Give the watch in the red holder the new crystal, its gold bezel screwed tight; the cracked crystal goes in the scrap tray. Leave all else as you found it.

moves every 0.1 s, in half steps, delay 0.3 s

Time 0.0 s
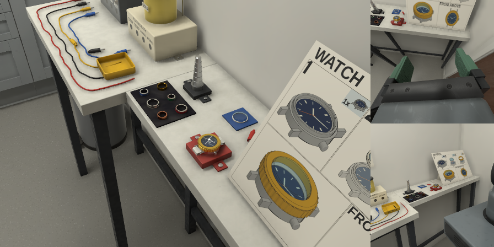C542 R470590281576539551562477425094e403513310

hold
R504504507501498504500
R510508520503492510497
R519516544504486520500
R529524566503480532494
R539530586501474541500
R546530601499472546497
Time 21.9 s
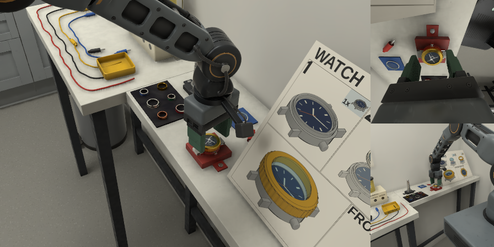C542 R516633388500600500424500436058e448537366

hold
R500500500500500500460
R500500500500500500460
R500500500500500500460
hold
R500500500500500500460
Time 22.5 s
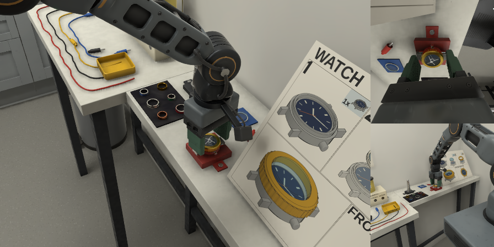C542 R516634388500600500423500436058e448538367

R500500500500500500490
R500500500500500500490
R500500500500500500490
hold
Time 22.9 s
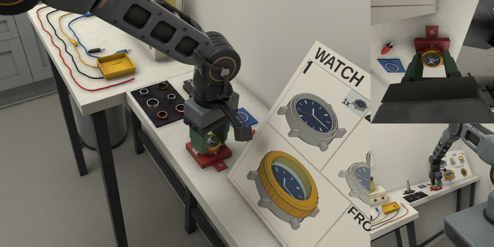C542 R516634388500600500423500436046e448538367

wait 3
R500500500502516499500
R500500500502536499500
R500500500500556500500
R500500500500566500500
R500500500500560500500
R500500500500542500500
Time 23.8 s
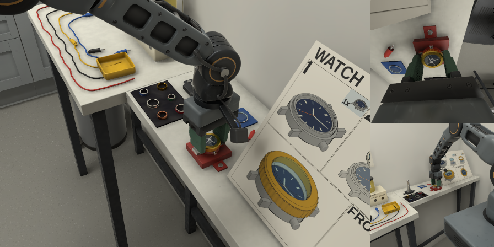C542 R516634388500600500413500451046e448538366

R500500500500502500500
R500500500500462500500
R500500500500430500500
R500500500500416500500
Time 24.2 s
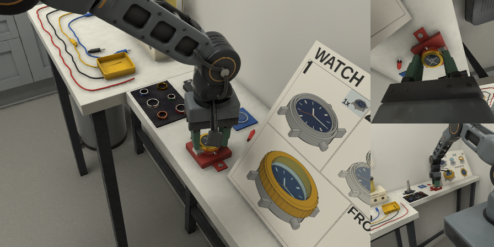C542 R516634388500600500401500485046e448538367

R500500500500422500500
R500498500500442500500
R500496500500468500500
R500494500
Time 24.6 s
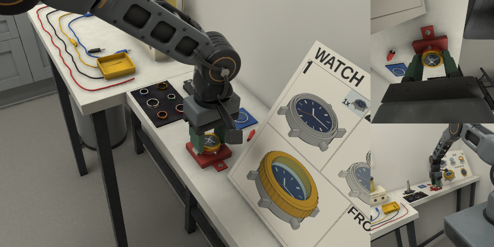C542 R516634388500600500417500444046e448538367

R500486500
R500480500500500500500
R500480500
R500484500
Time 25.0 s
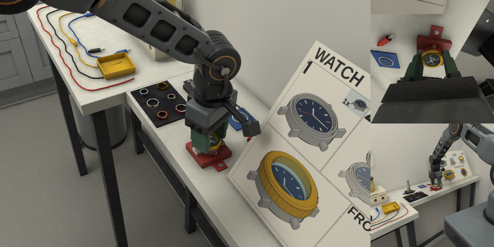C542 R516633388500600500436500423046e448537367

R502490499
hold
hold
hold
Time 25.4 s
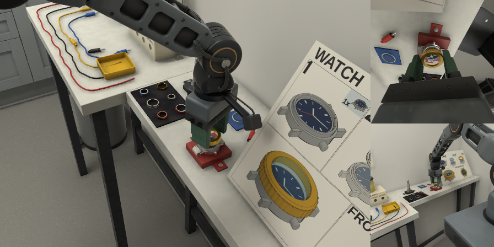C542 R516629388500600500436500423046e447536366

R498494507
R497490518
R494490537
R491494555
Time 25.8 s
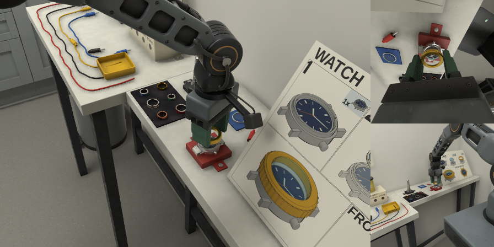C542 R516629388500600500436500423046e447535366

R488510568
R488526574
R490542565
R492550550
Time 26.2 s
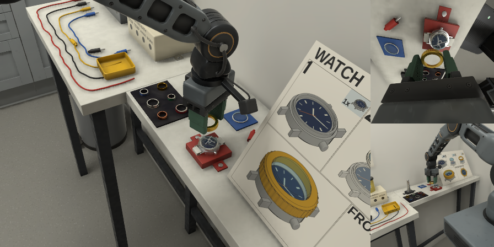C542 R515627397500600500436500423046e446536369

R494546531
R496536516
R499522504
R501510502502500499510
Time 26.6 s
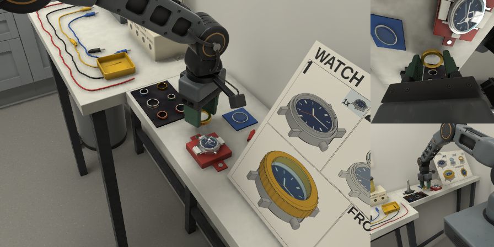C542 R512637410500600500436500423046e447544378

hold
R499502498500500500500
hold
hold
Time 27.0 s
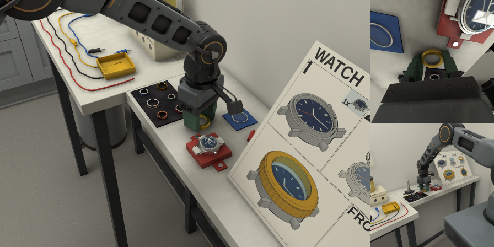C542 R512640411500600500436500423046e448546379

hold
R500498500
hold
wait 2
R500496500
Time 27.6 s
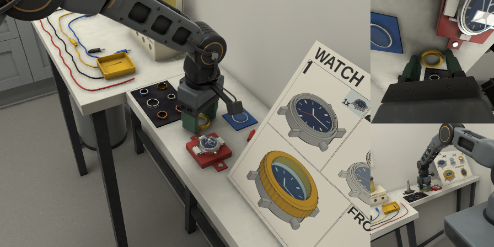C542 R512641411500600500436500423056e448546379

R500492500
R501484498495500497500
R503476495488502493500
R504466491476500488500
R504464484465500481500
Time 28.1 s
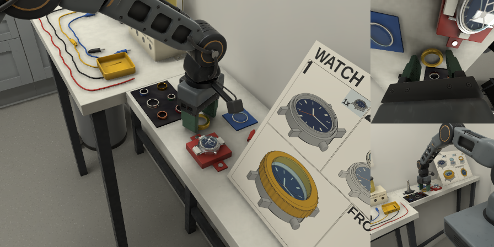C542 R512639411500600500436500423056e448545378

R505466476459498472500
R508466469454494463500
R508468464457488458500
R510472464462482455500
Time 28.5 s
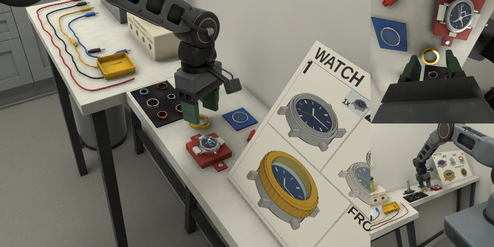C542 R513632408512597480435492424056e445542381

R512476461470474454500
R513480459477466455500
R513484457486460460500
R511490457494456466500
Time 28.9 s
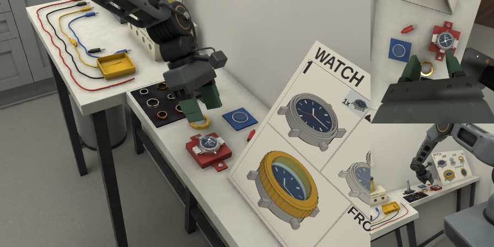C542 R515626401543579456440489421056e439536384

R510496462501456475500
R508502469503460482500
R507506479504470491500
R505506488503482495500
